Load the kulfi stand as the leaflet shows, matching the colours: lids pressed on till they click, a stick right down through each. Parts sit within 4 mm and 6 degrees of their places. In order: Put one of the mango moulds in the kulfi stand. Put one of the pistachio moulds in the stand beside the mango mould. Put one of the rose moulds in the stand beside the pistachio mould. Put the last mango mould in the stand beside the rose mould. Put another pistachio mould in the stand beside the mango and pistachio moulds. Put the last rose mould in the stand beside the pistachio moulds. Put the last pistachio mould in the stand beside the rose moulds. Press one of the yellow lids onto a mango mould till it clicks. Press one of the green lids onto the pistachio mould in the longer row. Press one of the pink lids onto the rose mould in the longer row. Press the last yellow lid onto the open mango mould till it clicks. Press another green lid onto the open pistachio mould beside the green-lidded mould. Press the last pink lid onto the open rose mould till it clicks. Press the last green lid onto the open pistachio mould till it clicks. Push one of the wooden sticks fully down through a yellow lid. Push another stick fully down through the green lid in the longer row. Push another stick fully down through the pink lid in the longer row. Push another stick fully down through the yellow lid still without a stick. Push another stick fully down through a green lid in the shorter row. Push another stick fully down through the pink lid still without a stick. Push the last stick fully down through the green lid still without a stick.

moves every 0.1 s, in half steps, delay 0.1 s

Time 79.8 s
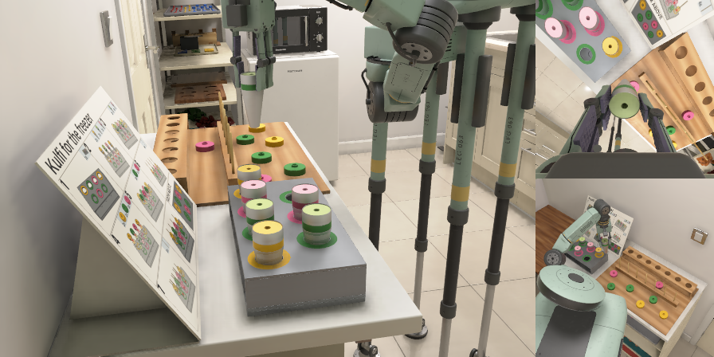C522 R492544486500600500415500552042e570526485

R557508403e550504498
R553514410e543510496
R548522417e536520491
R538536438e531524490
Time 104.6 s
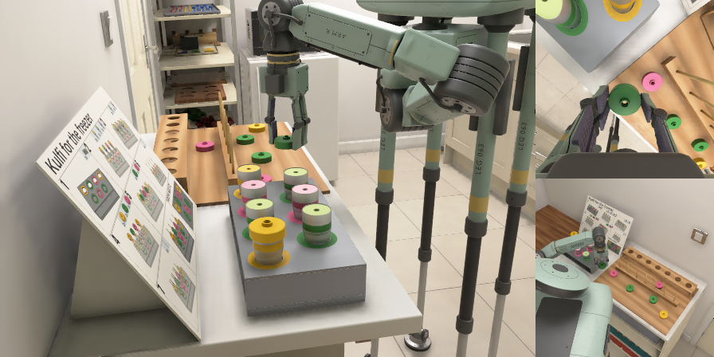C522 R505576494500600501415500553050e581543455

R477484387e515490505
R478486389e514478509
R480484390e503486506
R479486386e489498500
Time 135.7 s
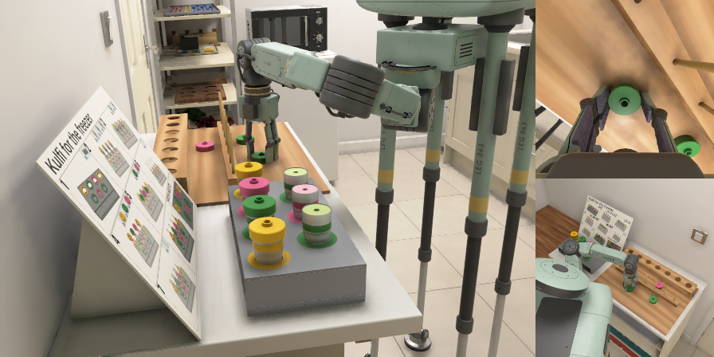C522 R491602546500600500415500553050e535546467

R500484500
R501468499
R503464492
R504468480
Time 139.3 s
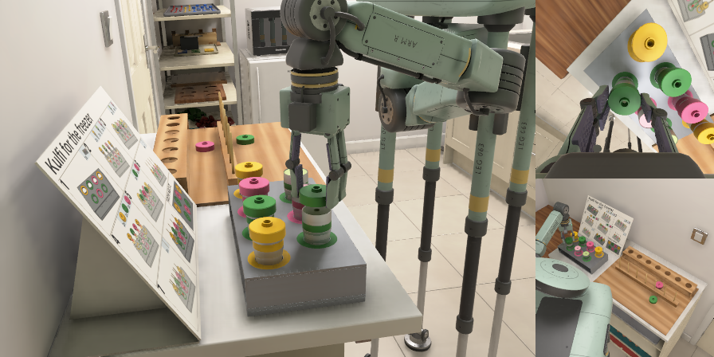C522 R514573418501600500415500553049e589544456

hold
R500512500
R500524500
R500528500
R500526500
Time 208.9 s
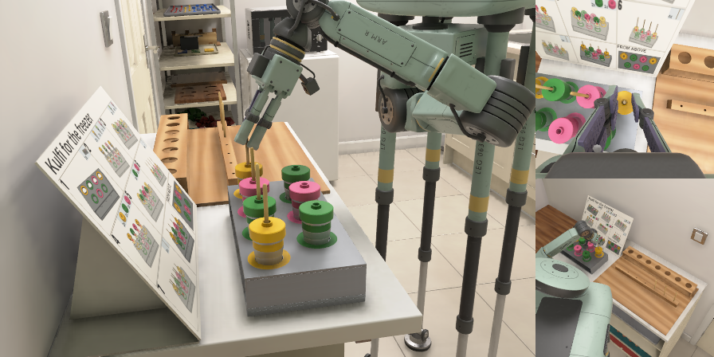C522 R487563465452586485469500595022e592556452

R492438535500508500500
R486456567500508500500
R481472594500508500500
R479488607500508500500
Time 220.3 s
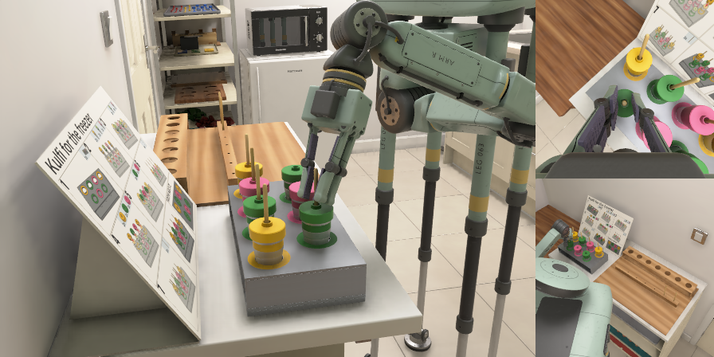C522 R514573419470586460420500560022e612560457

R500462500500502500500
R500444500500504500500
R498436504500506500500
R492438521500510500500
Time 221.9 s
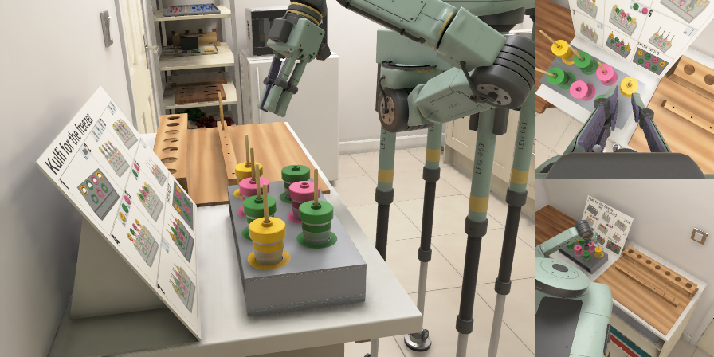C522 R498552473460586470441500581022e596541458

R468504606501516499500
R468504606503516500500
R468504609503518500500
R469504608500518500500e420482511
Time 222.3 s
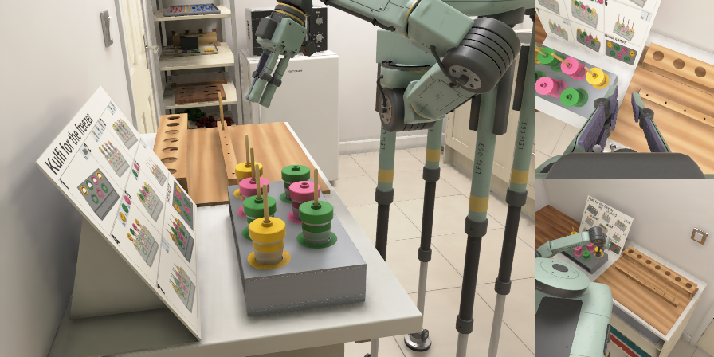C522 R491553496457587475450500587022e584534460

R468504609500516500500e405490512
R468504606501516501500e407488518
R469504605501516501500e399494523
R469504605500516500500e398494532
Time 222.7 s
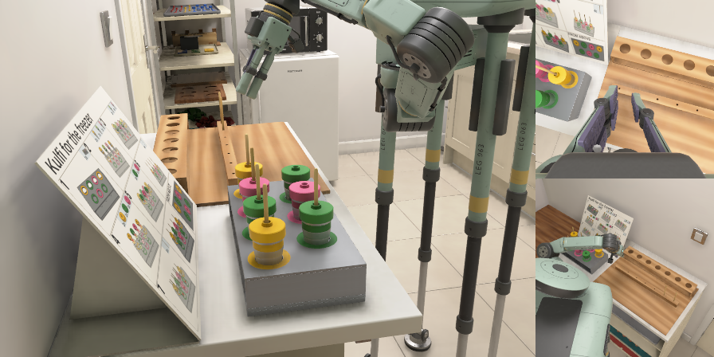C522 R485554519454587480461501592022e566529464

R468504606501516499500e392500540
R468504606501514501500e398498549
R469504608501512501500e396502556
R469504608500512500500e407494565
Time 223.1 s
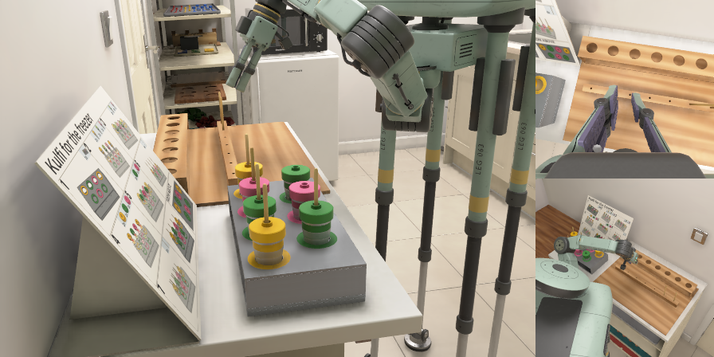C522 R478555542452587485471500596022e543528472

R468504606500510500500e411498572
R469506608501510501500e415506576
R469508608501510501500e425504578
R469508602501510501500e426516579
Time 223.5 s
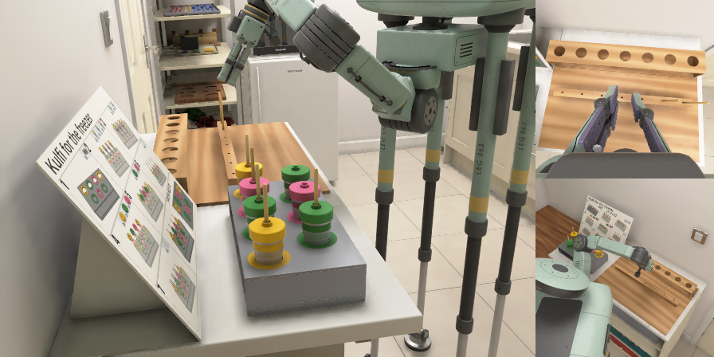C522 R472556565452587489479501598022e523528488

R471508601501512501500e435516580
R474512587501512501500e455510566
R479514571501512501500
R486520546501512501500
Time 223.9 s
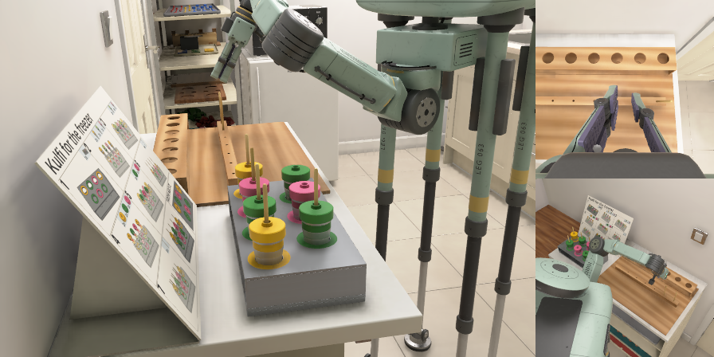C522 R465558586451587493486501599022e510530505

R492526524501510501500
R497532508501508501500
R499534501
R499526499
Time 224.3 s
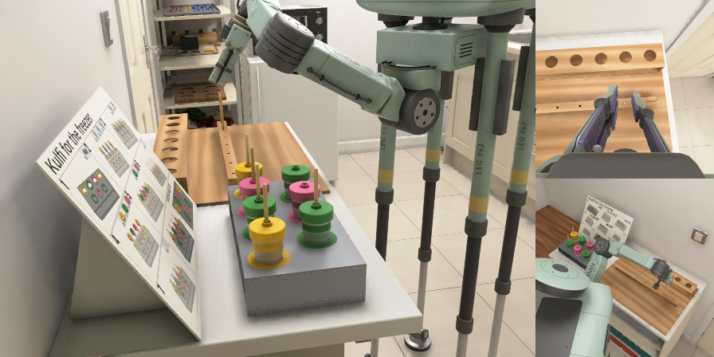C522 R464563593450587496493500600022e507532509

R500514500
R501506499
hold
hold
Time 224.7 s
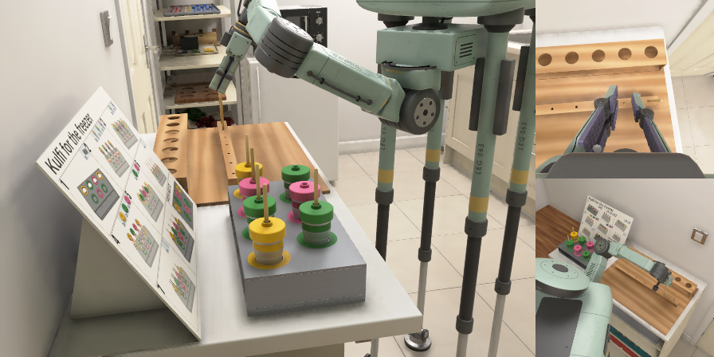C522 R464567593450586497494500600022e506534508

hold
R500512500
R503526500
R503542500
R500552500
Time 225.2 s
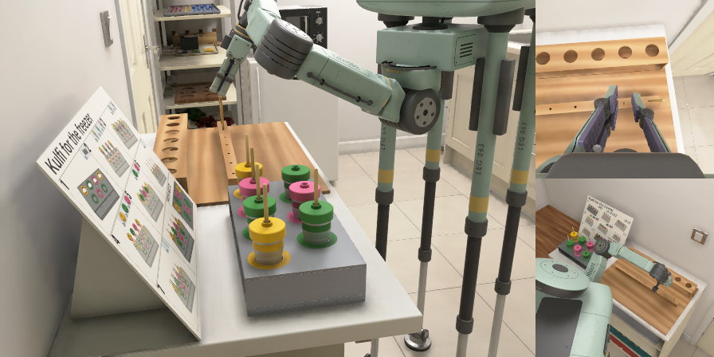C522 R464570593450586497494500600022e506535507

R500552500
R500546500
R500532500
R500522500499500499478
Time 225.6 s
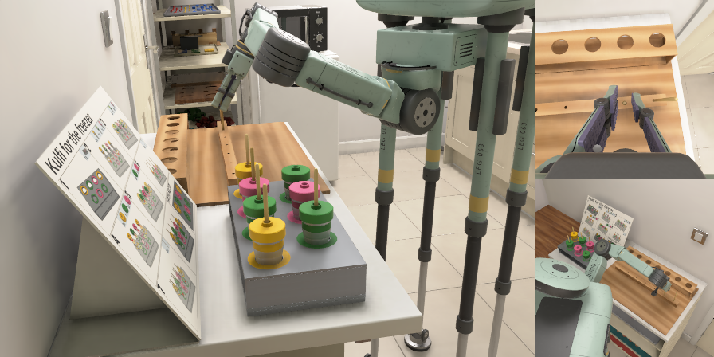C522 R464580593450586497494500600022e505538506

R500512500
hold
hold
hold
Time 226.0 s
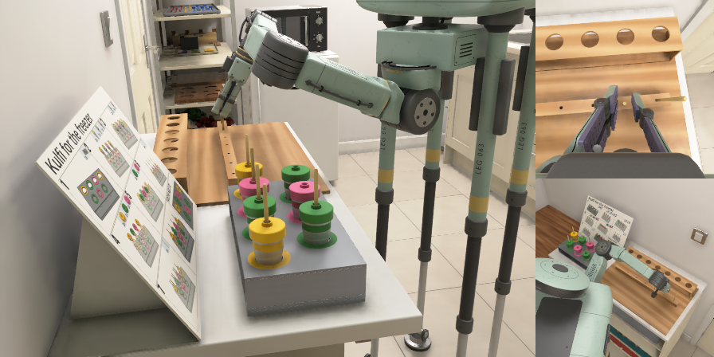C522 R464583593450587496494501600022e504540506

R500500500
hold
hold
hold
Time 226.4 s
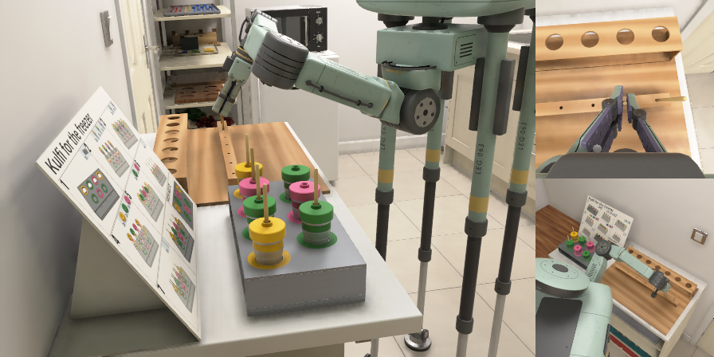C522 R464583593450587496494501600005e504540506

R500482500e499502499
R500462500
R500438500500498500500
R500420500
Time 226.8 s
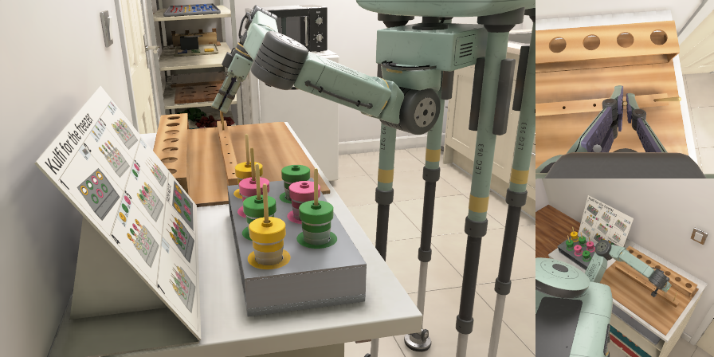C522 R464580593450587497494500600005e504539506

R500414497500494500500
R503420492500492500500
R511428468500488500500
R518440440500486500500
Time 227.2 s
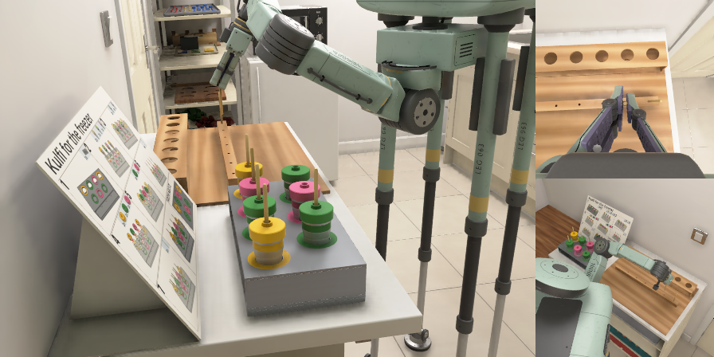C522 R464562592451587495490500600004e507531509

R523454416500486500500e534490446
R528466403500486500500e539500433
R532474396500488500500e545508425
R532482396497490500500e546512427
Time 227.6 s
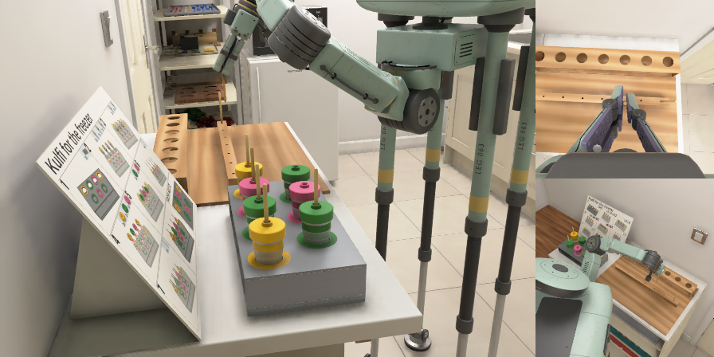C522 R469552576451587491480499598004e515528498

R532488394499490499500e549518427
R531490392499490499500e556520426
R532492391499490499500e579506426
R532494394499490499500e589500431
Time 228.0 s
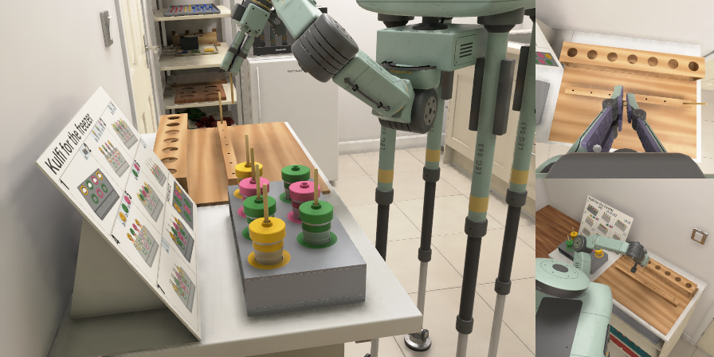C522 R476548554451586487474499597004e526532481

R533494395499488499500e601498436
R532496394499488499500e593510444
R532496394499488499500e595510452
R532494396500488500500e598510458
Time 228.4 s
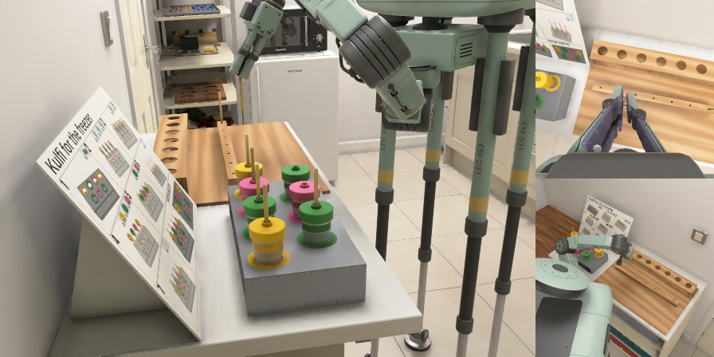C522 R483547531453586483466500594004e546533467

R533494395500486500500e606506467
R532494394500486500500e600510475
R531494395499488499500e600506484
R532494396499488499500e597508489
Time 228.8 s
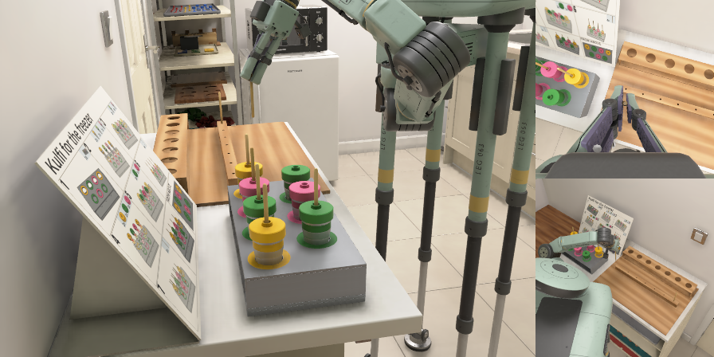C522 R490546508454587479457499590004e568536460

R533494395500488500500e585516492
R532494396500490500500e585510500
R531494395499492499500e578512501
R533494395497492500500
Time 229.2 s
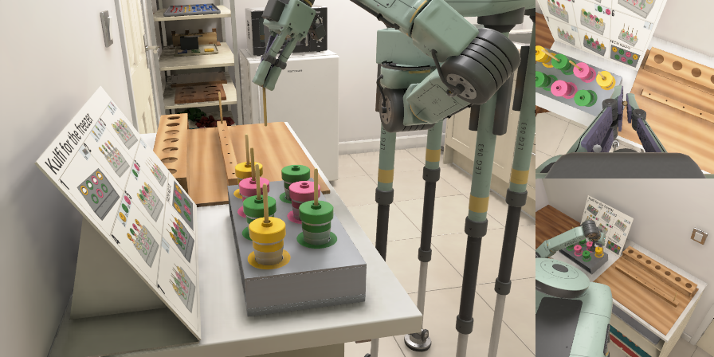C522 R497544485457587476450499587004e588538458

R532494394499492501500e558518503
R532496394500492500500e560504512
R532494396500492500500e548506510
R530496401499492501500
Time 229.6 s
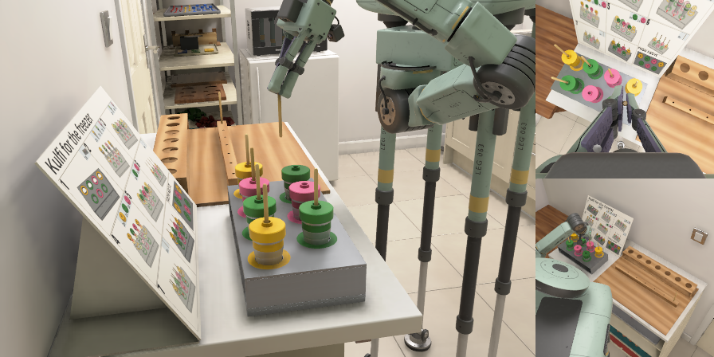C522 R504543462458587474446500584004e601541459

R526500410497492500500
R523500424499492499500
R516500447499490499500
R511506465499490501500
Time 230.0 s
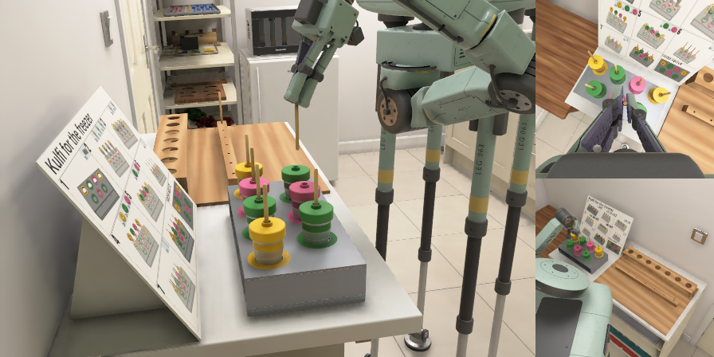C522 R510543443460587471441500581004e606544459

R505516482
R502524493
R500522500
R500514503
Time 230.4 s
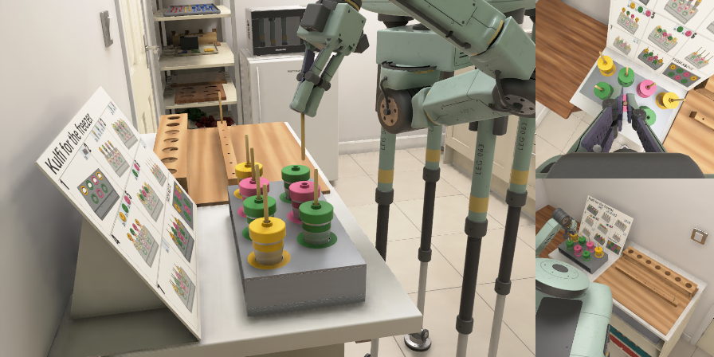C522 R511546438460586469438500578004e608547459

R499506501
R500502500
hold
hold
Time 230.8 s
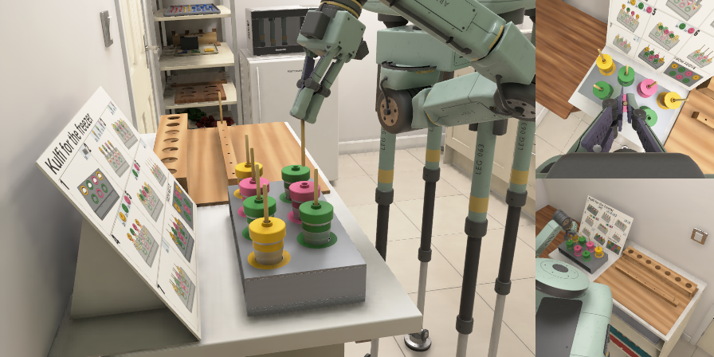C522 R511548438461586469438500578004e608548459

R500516500
R500532500
R500540500
R500538500
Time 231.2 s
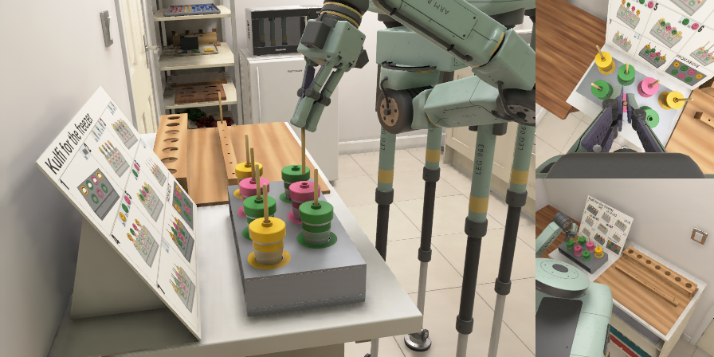C522 R511552438460586469438500578004e609550459

R500538500
R500542500
R500552500501500499500
R500558500
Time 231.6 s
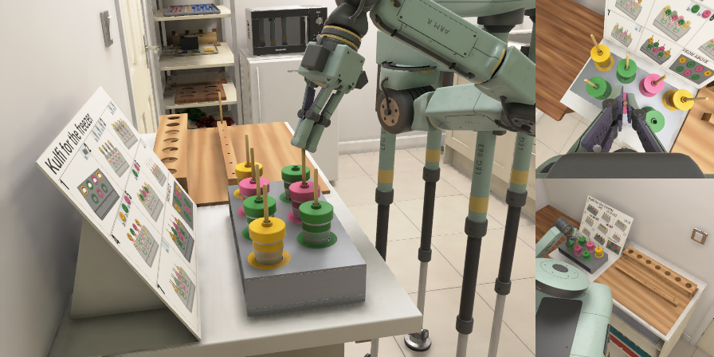C522 R511561438461586469438500578004e612555458

R500552500
R500540500
R501526501
R501516501
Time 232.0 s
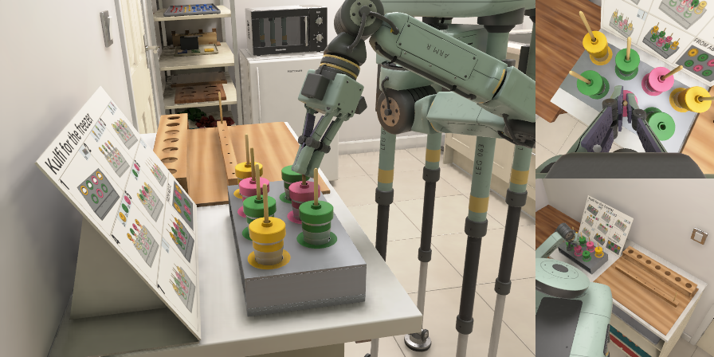C522 R511571438461587469438500578004e614561457

hold
hold
hold
R499502499500500500516
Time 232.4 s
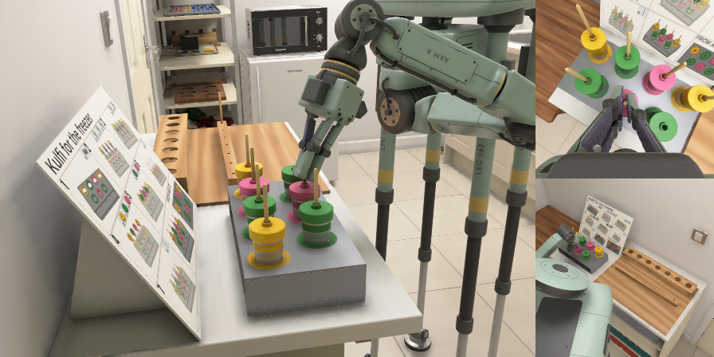C522 R511572438461587469438500578004e615562458

hold
hold
hold
hold
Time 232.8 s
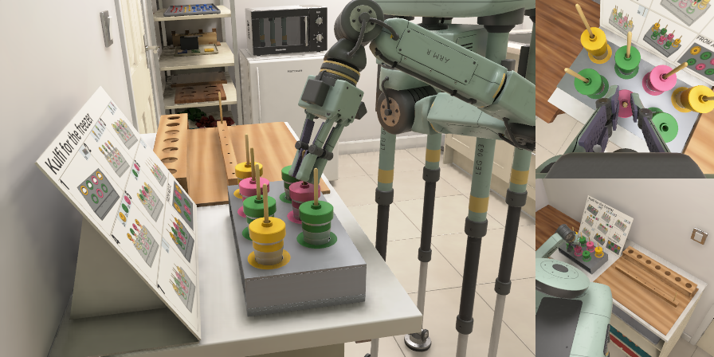C522 R511573438461587469438500578022e614562457

hold
hold
hold
R500482500
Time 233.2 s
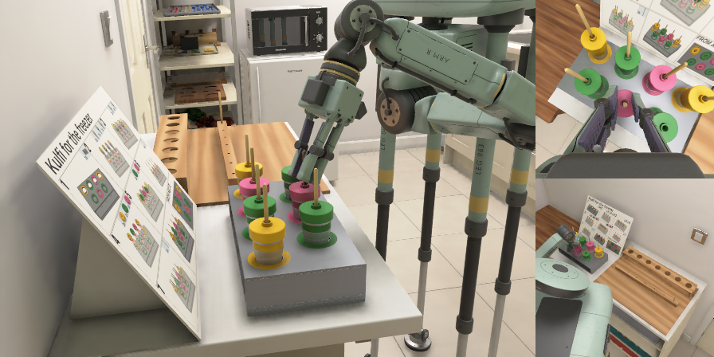C522 R511573438461587469438500578022e614562457

R500462500
R501440501500504500500
R500428503500506500500
R497428514500508500500
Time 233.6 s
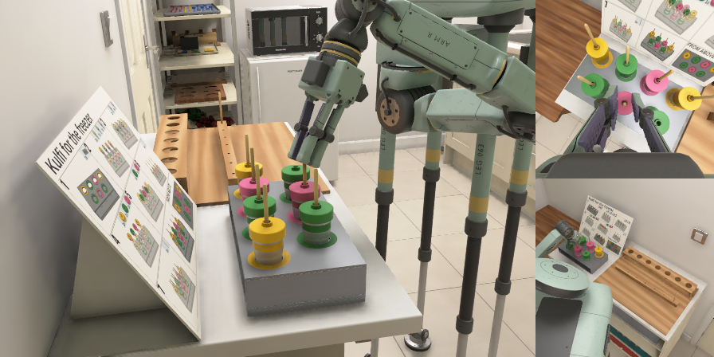C522 R511563438460587470439500579022e613558458

R490438531500512500500
R481450559499514501500
R476466583500514500500
R471480601499514499500
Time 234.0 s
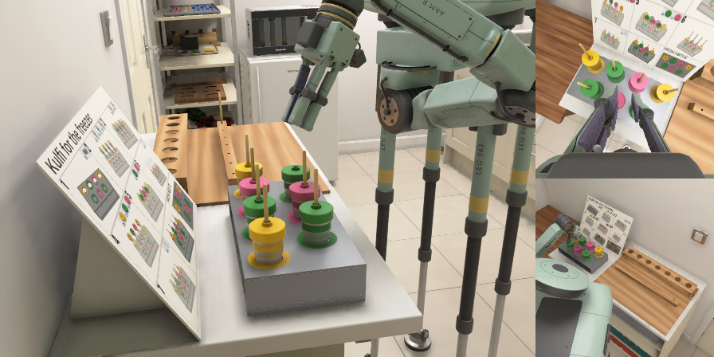C522 R508551448458586473446500584022e609550458

R469490605500512500500
R468498606500510500500
R468502606500510500500
R468506606501510499500
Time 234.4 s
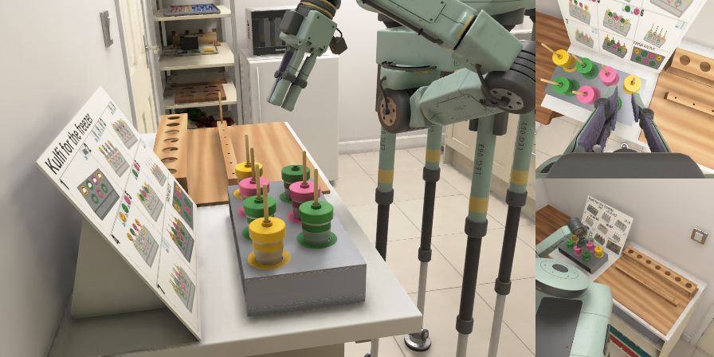C522 R502549470456587476454501589022e603544458

R469508605503508500500
R469508605501510501500
R469508605501512501500
R468510606501514501500
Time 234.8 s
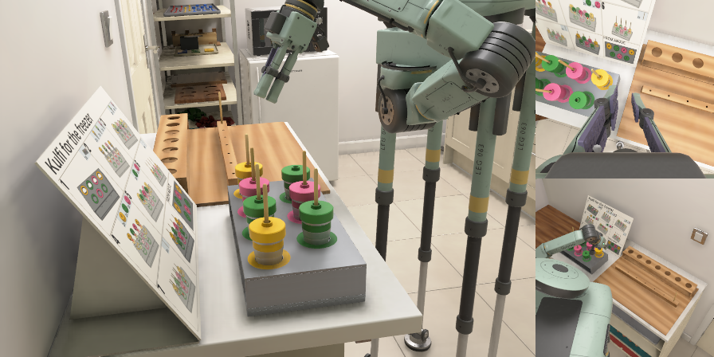C522 R495550493454587479460501592022e593537460

R468510604501514499500e422480504
R468510606501514499500e404488505
R469510605501512501500e396494509
R471510604501512501500e392496516
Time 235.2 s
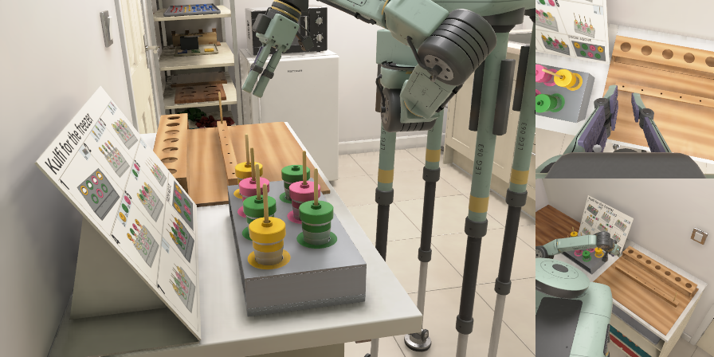C522 R488552515453587484469501595022e576531461

R471510604500514500500e385502523
R468510606500514500500e388496536
R468510606500514500500e390500543
R469508605501512501500e398496552
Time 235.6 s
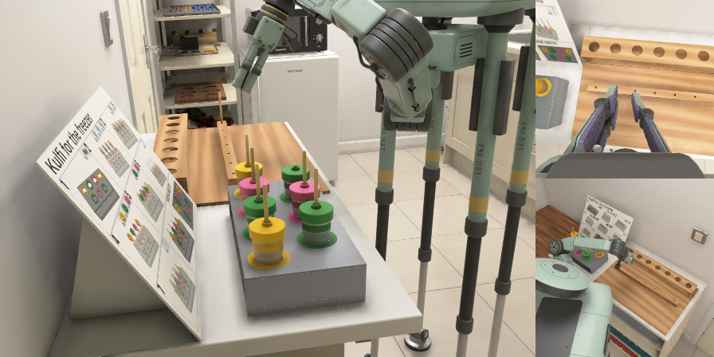C522 R482555538452587488478501597022e553530467

R469510605501512501500e396504559
R469510605501512501500e410498565
R469510605501510501500e413502570
R469508605501508501500e415504579
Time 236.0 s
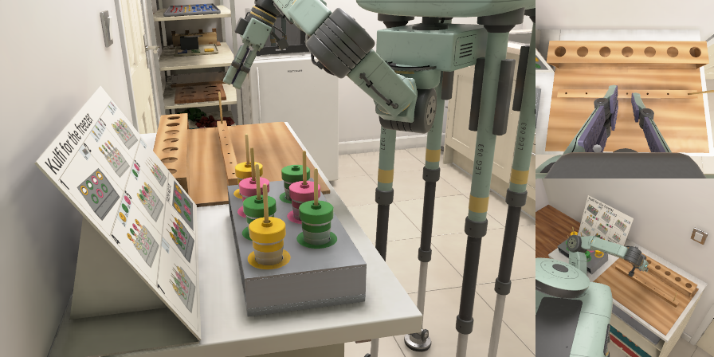C522 R476557561451587493486501599022e531529480

R469510605500508500500e426502582
R468510606500508500500e425512589
R469510605501508501500e435514588
R469512602501508501500e453504585
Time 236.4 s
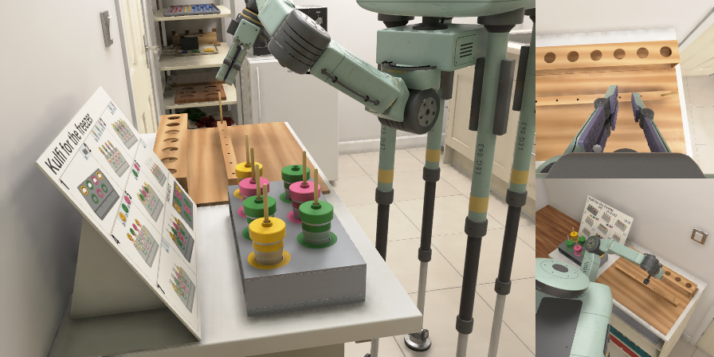C522 R469559584451587495492501600022e514530498

R471512598501508501500e466498581
R473510591501510501500e473498574
R476508574501510501500e471516563
R483508552501508501500e469534546
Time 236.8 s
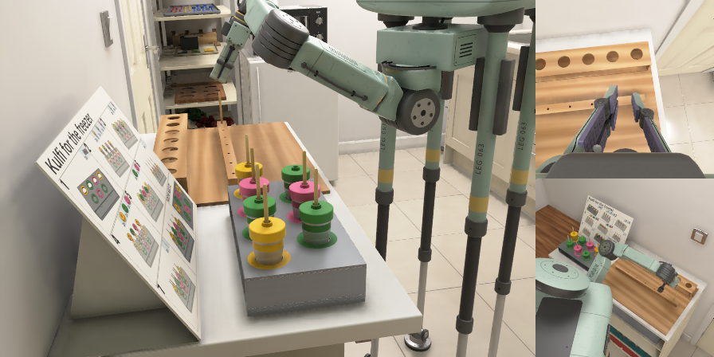C522 R463561604451587498498501600022e505530517

R487512536501508501500e476530527
R492520518501506501500
R498526504
R500522500
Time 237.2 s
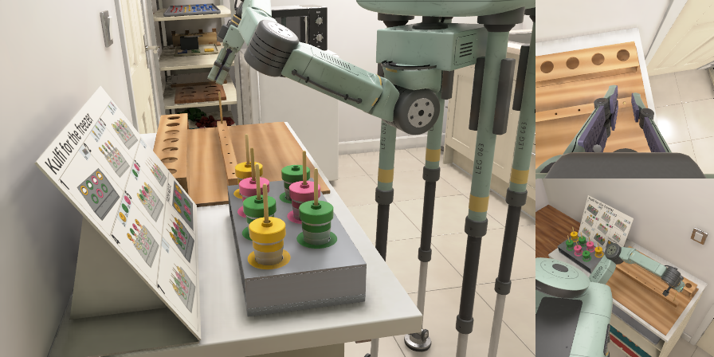C522 R461565611450587501502501600022e500536524

R499514499
hold
hold
hold
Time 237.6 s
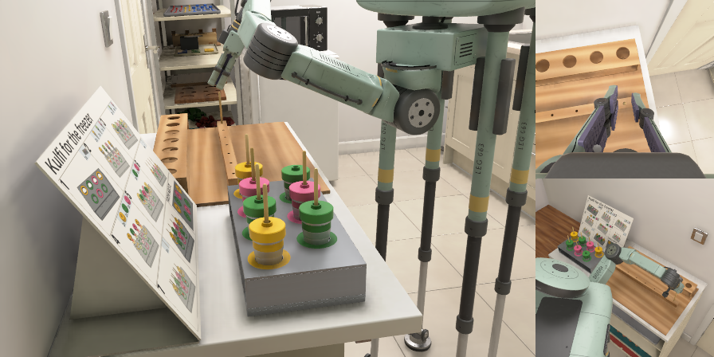C522 R461567611450587501502500600022e500537523

R501512499
R503526497
R501542499
R500550500
R501550499
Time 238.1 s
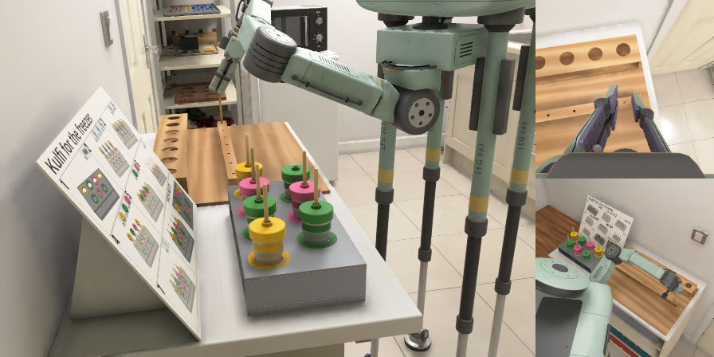C522 R461572610450587501502500600022e499539522

R501544499
R500534500
R501522501500500500478
R501512501
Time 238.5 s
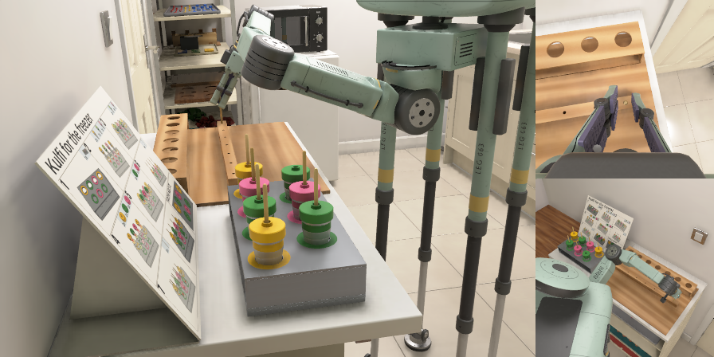C522 R461582610450587501502500600022e498543520

R500506500
hold
hold
hold
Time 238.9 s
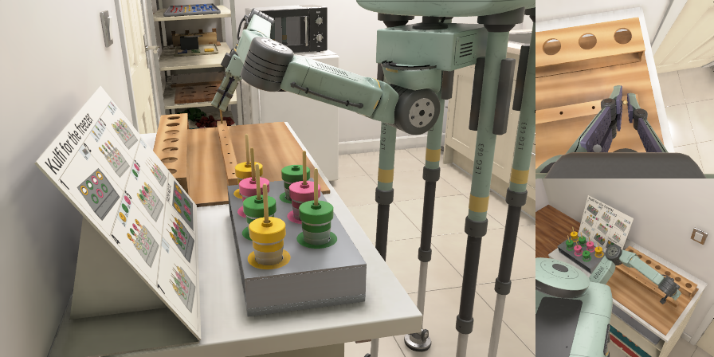C522 R462583610450587501502500600005e497543520

hold
hold
R500482500
R500462500e504490504
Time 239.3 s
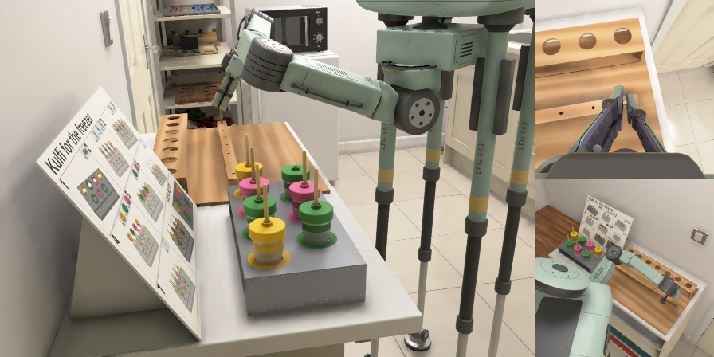C522 R461583610450587501502500600004e497544520

R500438500e507480507
R501424499500498500500e511470512
R502420496500496500500
R505432487500492500500
